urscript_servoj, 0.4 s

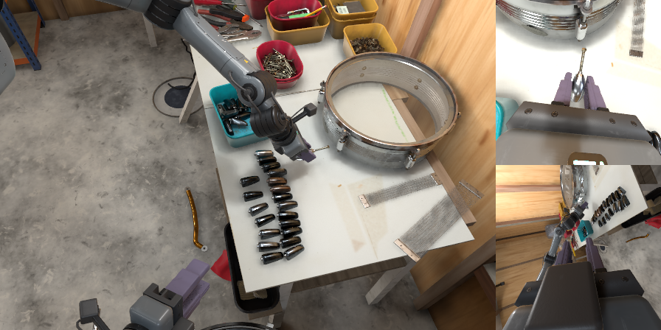R joints 53 64 -68 112 -29 19 140, 489 -116 348, 23 89 -40, 5 -42 -90, 30. L joints 41 42 -66 72 -28 -49 -67, 607 372 67, 50 29 -82, 52 -86 1, 26. Torso joints 664. Base. Camera 613 -285 939, -14 54 -83, 97 25 0
servoj([0.9281, 1.1105, -1.1924, 1.9484, -0.5055, 0.3316, 2.4359]) # right
rq_move(174) # right
servoj([0.7109, 0.7311, -1.1524, 1.2583, -0.4965, -0.8596, -1.1691]) # left
rq_move(184) # left
set_torso([0.664])
set_base([0.000, 0.000, 0.0000])

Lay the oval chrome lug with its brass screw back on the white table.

servoj([0.7046, 0.6554, -1.2036, 1.0976, -0.3988, -0.8039, -1.2030]) # left
rq_move(255) # left
